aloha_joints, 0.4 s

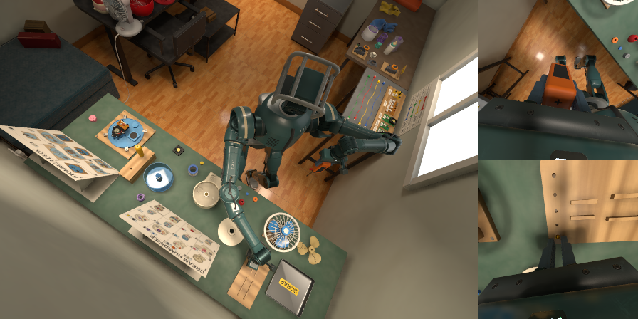R joints 77 19 -86 43 -98 81 -32, 619 -208 32, 0 0 -100, 84 -55 0, 13. L joints 112 48 -73 131 -56 104 75, 272 160 321, 0 1 -100, -25 -97 -1, 42. Torso joints 382. Base. Camera 570 -493 1273, -35 24 -91, 19 97 18
[1.960, 0.838, -1.276, 2.287, -0.977, 1.819, 1.312, 0.38, 1.343, 0.335, -1.501, 0.757, -1.714, 1.414, -0.566, 0.12, 0.382, 0.000, 0.000, 0.000]

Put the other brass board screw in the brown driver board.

[1.962, 0.837, -1.275, 2.286, -0.974, 1.820, 1.312, 0.29, 1.329, 0.325, -1.501, 0.740, -1.718, 1.392, -0.564, 0.09, 0.382, 0.000, 0.000, 0.000]
